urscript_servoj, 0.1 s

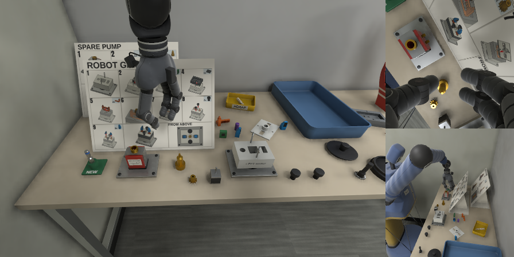R joints 137 20 -107 124 -64 33 -127, 555 30 166, 7 3 -100, 79 -61 4, 29, tips 0 -27 177, 15 25 178, -15 25 178. Torso joints 455. Camera 140 -13 461, 77 -8 -64, -11 -99 0
servoj([2.3981, 0.3572, -1.8660, 2.1597, -1.1201, 0.5693, -2.2137])
rq_move(206)
set_thumb([0.000, -0.027, 0.177])
set_index([0.015, 0.025, 0.178])
set_middle([-0.015, 0.025, 0.178])
set_torso([0.455])

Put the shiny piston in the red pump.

servoj([2.3732, 0.2680, -1.8413, 2.0997, -1.0998, 0.5818, -2.1927])
